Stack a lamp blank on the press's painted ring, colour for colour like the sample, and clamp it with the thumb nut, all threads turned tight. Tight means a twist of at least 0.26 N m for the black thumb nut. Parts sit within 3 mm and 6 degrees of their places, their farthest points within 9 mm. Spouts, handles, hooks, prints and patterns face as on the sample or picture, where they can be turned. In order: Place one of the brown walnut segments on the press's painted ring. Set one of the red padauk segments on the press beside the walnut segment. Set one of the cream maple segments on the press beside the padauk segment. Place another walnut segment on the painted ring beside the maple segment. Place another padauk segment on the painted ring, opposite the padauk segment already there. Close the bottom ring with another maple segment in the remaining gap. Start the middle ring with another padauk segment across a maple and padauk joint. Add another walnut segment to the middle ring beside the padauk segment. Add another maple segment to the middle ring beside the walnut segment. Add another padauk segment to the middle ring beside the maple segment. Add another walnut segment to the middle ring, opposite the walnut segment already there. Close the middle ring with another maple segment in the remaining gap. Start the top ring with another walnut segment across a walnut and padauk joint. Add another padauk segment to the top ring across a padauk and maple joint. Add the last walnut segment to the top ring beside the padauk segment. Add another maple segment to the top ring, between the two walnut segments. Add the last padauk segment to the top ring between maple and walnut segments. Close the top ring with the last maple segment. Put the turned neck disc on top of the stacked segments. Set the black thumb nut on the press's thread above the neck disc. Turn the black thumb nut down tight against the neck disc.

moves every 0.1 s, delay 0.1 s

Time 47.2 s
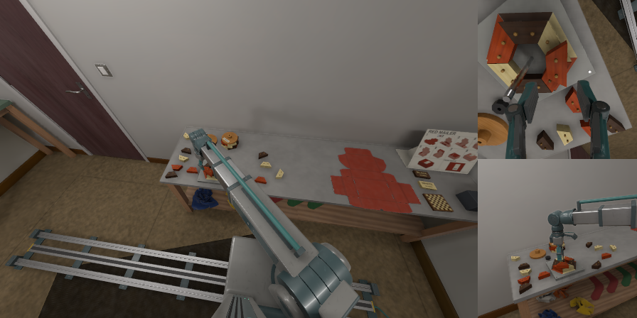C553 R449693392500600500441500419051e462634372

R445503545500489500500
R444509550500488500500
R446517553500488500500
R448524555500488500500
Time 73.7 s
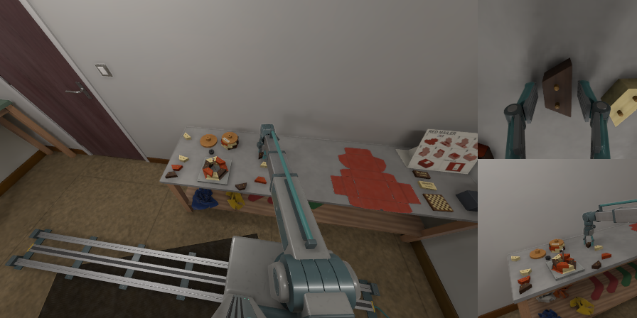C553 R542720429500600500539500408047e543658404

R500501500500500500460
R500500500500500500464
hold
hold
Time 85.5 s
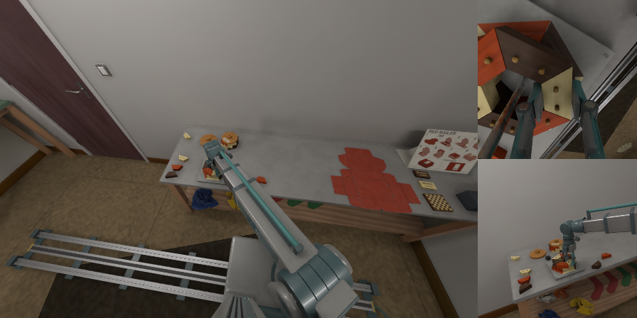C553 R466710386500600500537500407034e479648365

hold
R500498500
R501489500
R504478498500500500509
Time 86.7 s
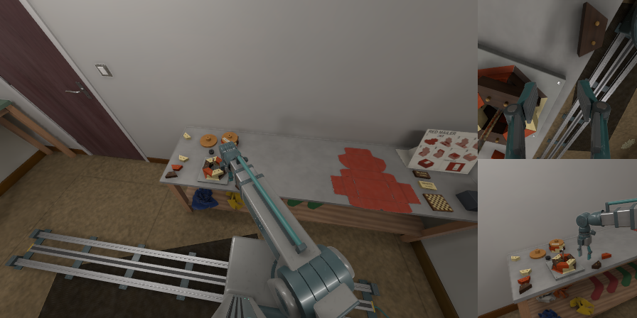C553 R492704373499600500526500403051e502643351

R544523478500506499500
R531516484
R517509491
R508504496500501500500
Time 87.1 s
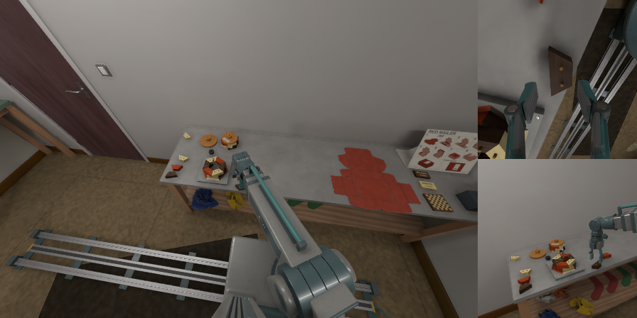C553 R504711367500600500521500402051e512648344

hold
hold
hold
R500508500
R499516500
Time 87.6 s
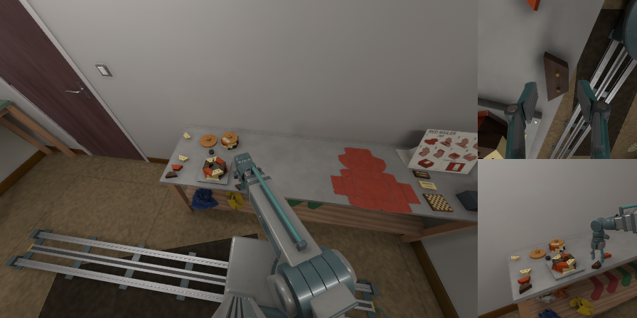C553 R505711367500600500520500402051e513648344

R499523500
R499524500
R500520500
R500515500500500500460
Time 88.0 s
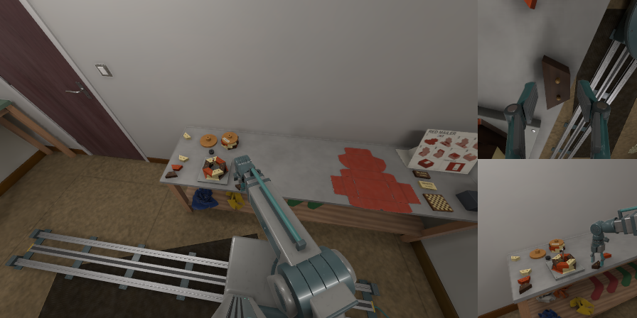C553 R504718367500600500520500402051e512654344

R500508500500500500460
R500504500500500500460
R500501500500500500460
R500500500500500500467
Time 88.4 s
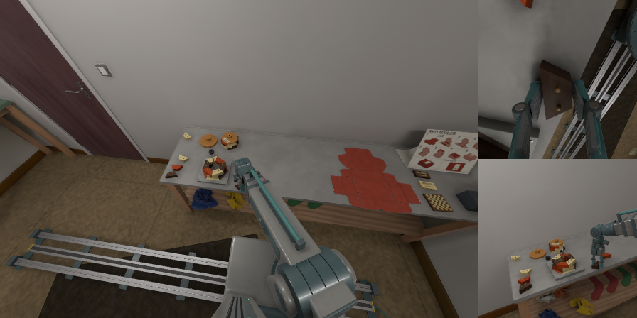C553 R504721367500600500520500402032e512656344

hold
R500499500
R500494501500501500500
R499487502500503500500
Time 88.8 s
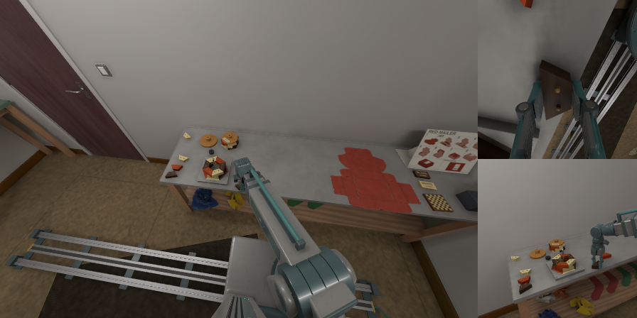C553 R504721367500600500520500402032e512656344

R493475509500510500500
R486465517500519500500
R476459528500531500500
R468458537500542500500
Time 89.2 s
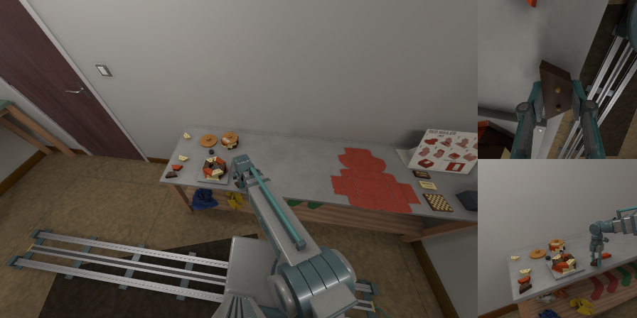C553 R502713370500600500508500400032e509648348

R463463544500549500500
R460469547500552500500
R459477548500553500500
R459482547500553500500
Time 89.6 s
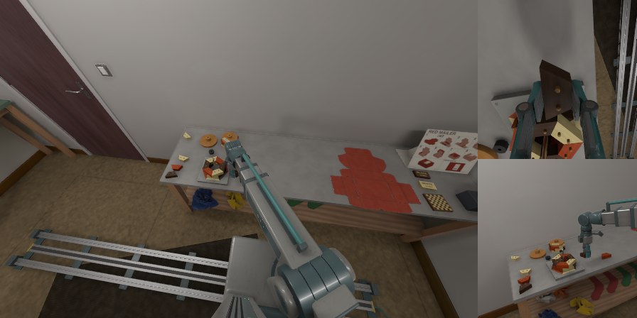C553 R491701384500600500456500410032e498640363

R461485545500551500500
R465487542500547501500
R472490533500537501500
R480494523500527501500
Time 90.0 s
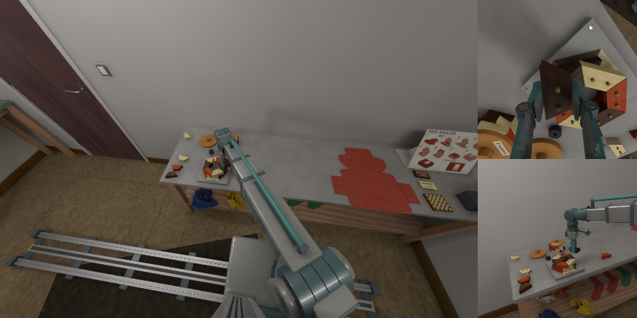C553 R478696398500600500415500447032e488636377

R489498513500515500500
hold
hold
hold
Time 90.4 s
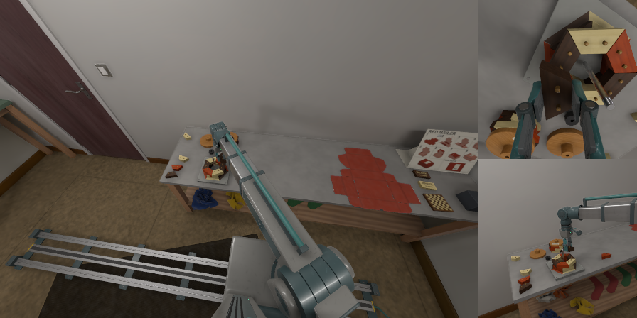C553 R475695403500600500407500463032e485636381

hold
R499510499500501500500
R497518499
R496522499
R496520499
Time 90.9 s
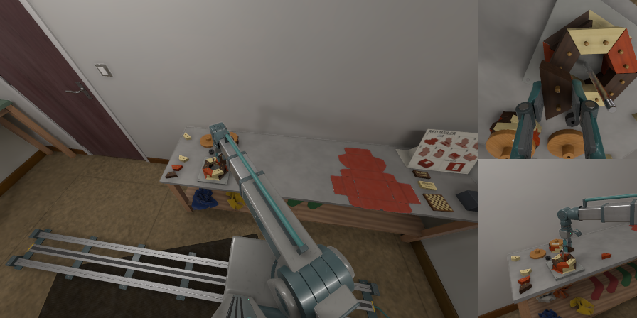C553 R474698403500600500407500464032e484640380

R498517499
R499516499
R500516500
R500515500
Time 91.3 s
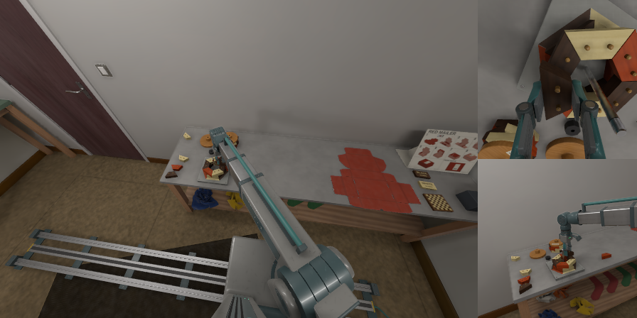C553 R473704403500600500407500464032e484644380

hold
R500513500
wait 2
R500508500
R500504500
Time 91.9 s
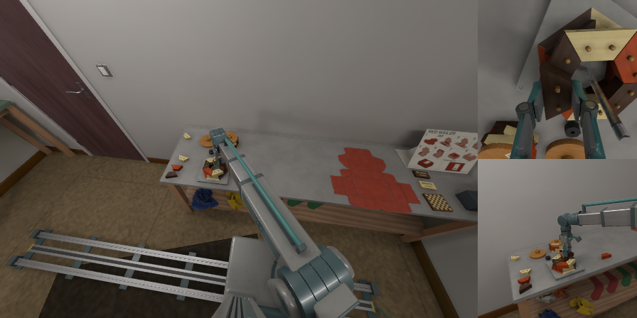C553 R473704403500600500407500464032e484644381

R500503500
R500501500500500500510
hold
hold
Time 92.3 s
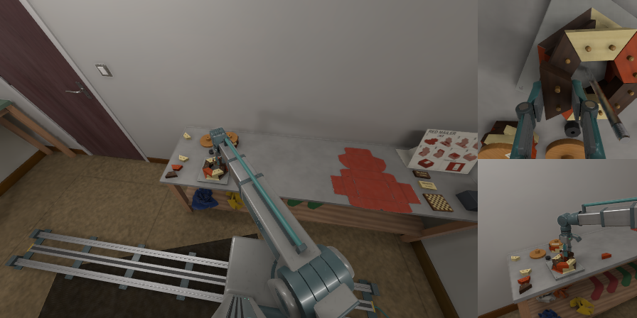C553 R473704403500600500407500464038e484644380

hold
R500498500
R500489500
R501478499500499500500
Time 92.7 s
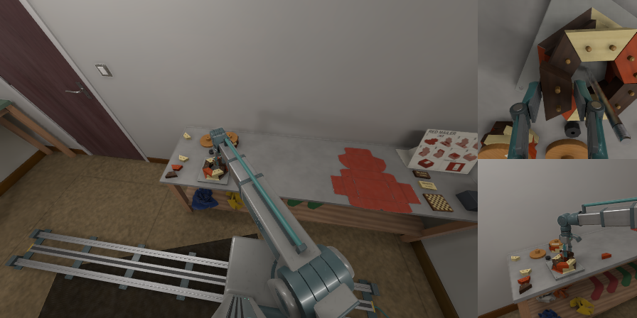C553 R473704403500600500407500464042e484643380

R507468497500497500500
R515465494500493500509
R531473489500486500500
R546485483500480500500
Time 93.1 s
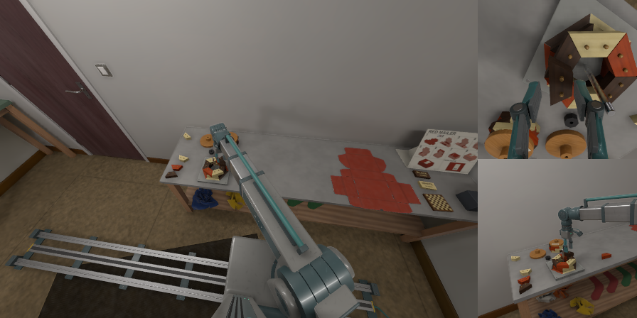C553 R477693401500600500409500457042e488635378

R560499478500474500500
R568508474500470500500
R572518472500468500500
R573524472500467499500
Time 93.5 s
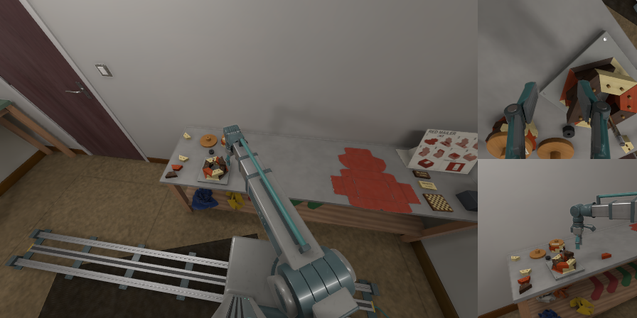C553 R498694393499600500427499432051e506635370

R573530472500467499500
R572532473500467499500
R569532474500469499500
R563530476500471500500
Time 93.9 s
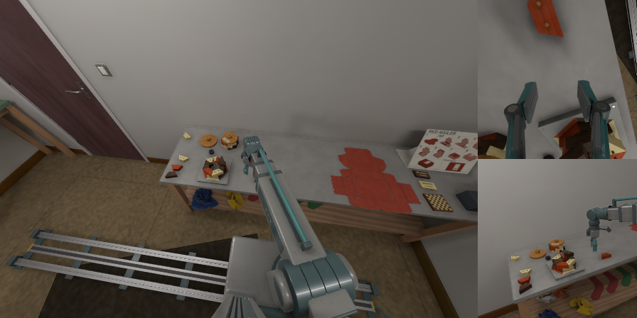C553 R521704384500600500456500410051e525643360

R550523481500477499500
R536517486500483499500
R520509493
hold
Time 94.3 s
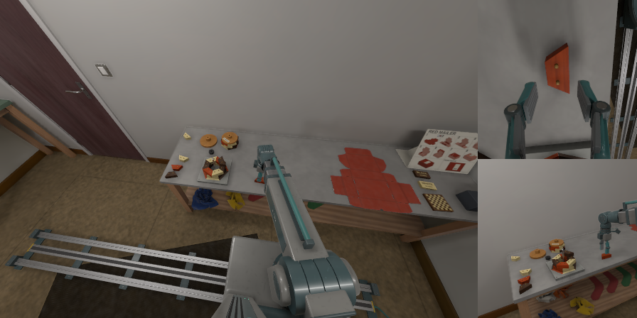C553 R534711379500600500476500403051e537648355

R503501499500499500500
hold
hold
hold
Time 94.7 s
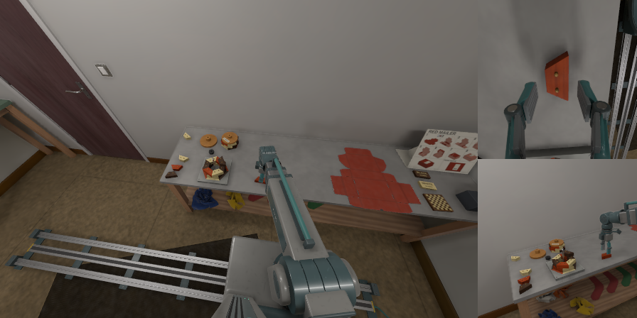C553 R535711378500600500477500403051e537648354

R499508500
R499516501
R499523501
R499524501
R500520500
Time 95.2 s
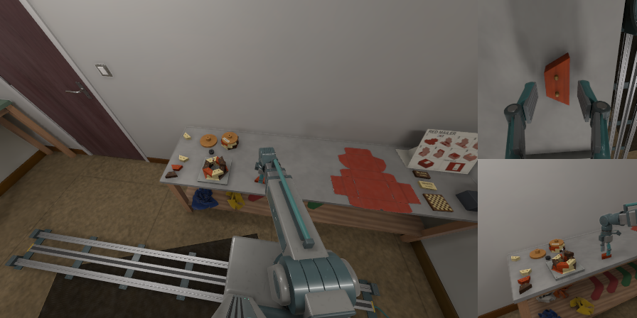C553 R535716379500600500477500403051e537653355

R500514500500500500460
R500508499500500500460
R500504500500500500460
R500501500500500500460
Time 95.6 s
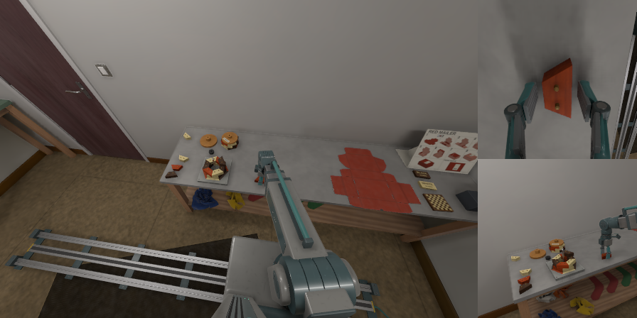C553 R535721379500600500477500403046e537656355

R500500500500500500460
R500500500
hold
hold
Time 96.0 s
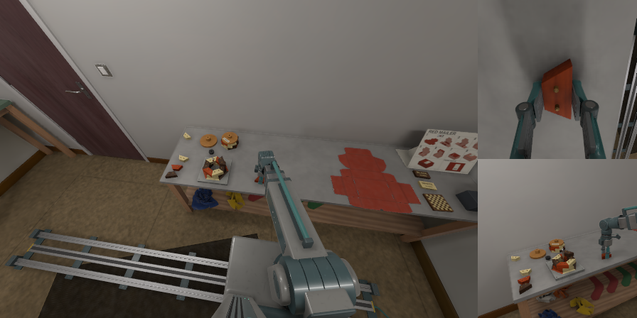C553 R535721379500600500477500403032e537656355

R500499500
R499494500
R496487500
R485475501
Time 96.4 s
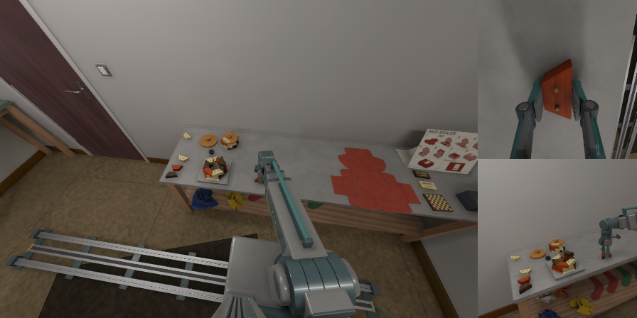C553 R535719379500600500477500403032e537655355

R471465502500499500500
R452460503500498500500
R436461504
R425468505500497500500
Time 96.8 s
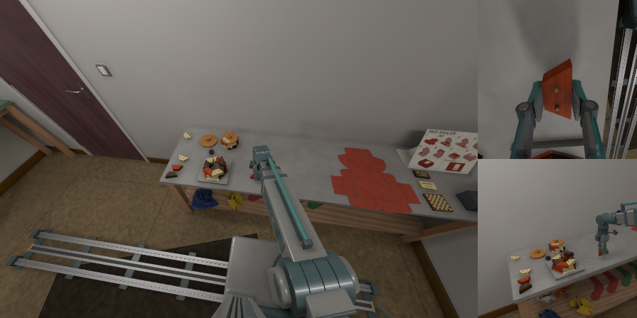C553 R522708380500600500479500402032e526646356

R419475505
R418481505500497501500
R417485505500497501500
R417487506
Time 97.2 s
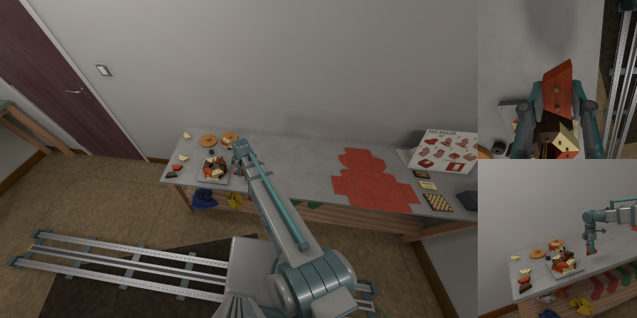C553 R496700382501600500482500402032e505640358

R417487506500497501500
R421487505
R428488505500498501500
R443491504500498501500
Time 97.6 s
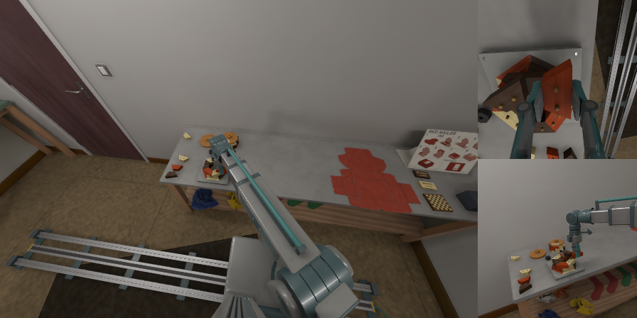C553 R470696384500600500484500401032e483637362

R460495503
R478498501
hold
R497500500
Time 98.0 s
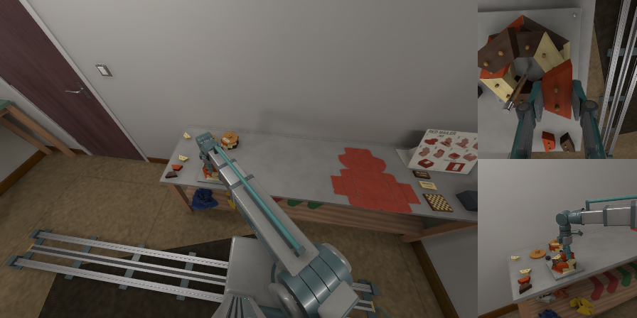C553 R460695384500600500486500401032e474636363

hold
hold
R500510502
R500519503
R500523504
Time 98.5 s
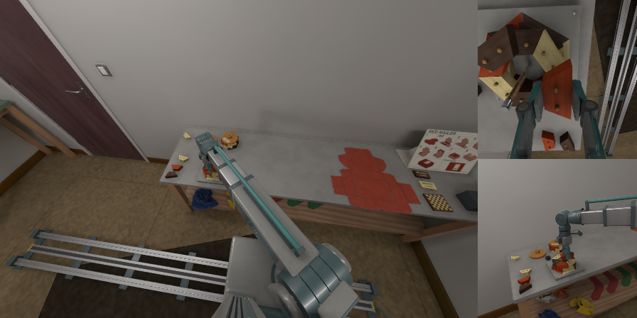C553 R460696385500600500486500401032e474638364

R500520504
R500517503
R500516501
R500516500
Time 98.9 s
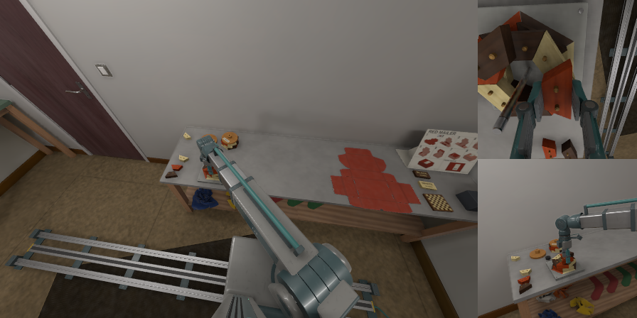C553 R460703386500600500486500401032e473643365

R500515500
hold
hold
hold
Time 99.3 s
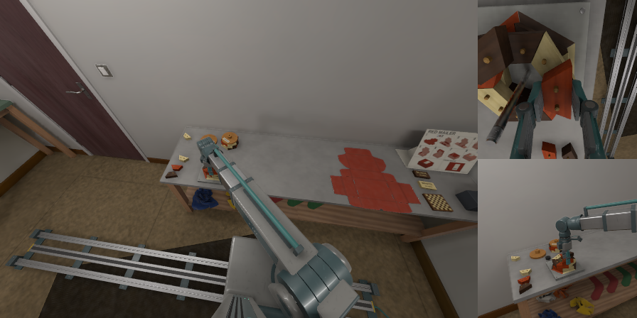C553 R460704386500600501486501401032e473644365

R500509500
R500505500
R500503500
R500502500499500500510
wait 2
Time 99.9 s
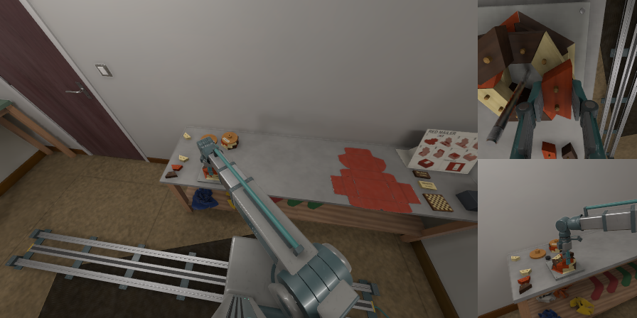C553 R460704386500600500486500401036e473644365

R500499500
R500497500
R500489501
R499479500
